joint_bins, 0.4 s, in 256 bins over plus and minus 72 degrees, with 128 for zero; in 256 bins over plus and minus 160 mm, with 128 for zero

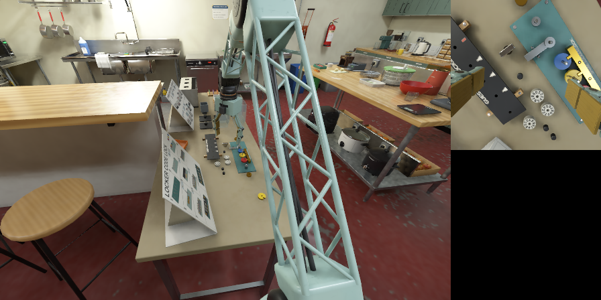R joints 22 42 88 0 49 45, 832 -315 111, 2 0 -100, -92 -39 -2, 136. Torso joints 34. Base. Head -31 36. Camera 55 165 680, 69 -41 -59, -51 -86 0

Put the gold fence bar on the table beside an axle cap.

138 122 142 128 120 176 198 128 128 128 128 128 128
